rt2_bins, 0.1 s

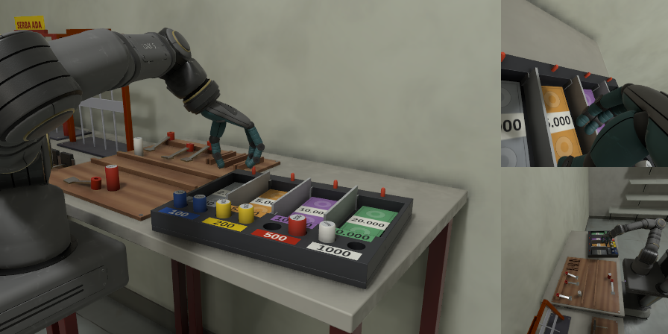R 362 -174 101, 1 -1 -100, 73 -68 1, 37, tips 12 15 104, 18 64 105, 3 65 105. Base. Camera -234 -670 324, 76 59 -29, 61 -79 -1

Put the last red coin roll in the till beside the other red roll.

0 129 147 127 128 128 126 137 128 128 128 128 128 128 128 128 128 128 128 128
